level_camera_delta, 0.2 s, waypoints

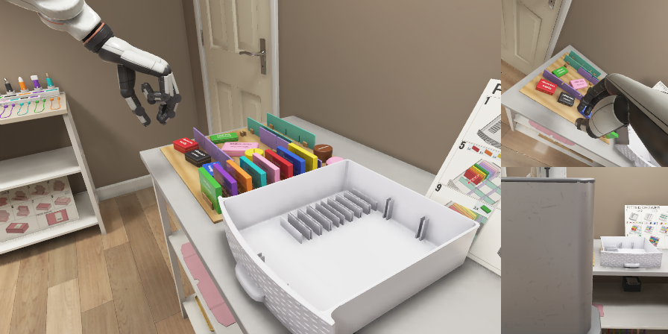R -251 229 752, 0 100 0, 88 0 47, 16, tips 22 48 177, 33 85 178, 9 85 178, -14 57 94, -31 55 84. Base. Camera 406, -2 45 89, 100 5 0

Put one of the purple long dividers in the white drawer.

R499498498500500500499t500500500i500500500m501500500r501500500l500500500 B516508500
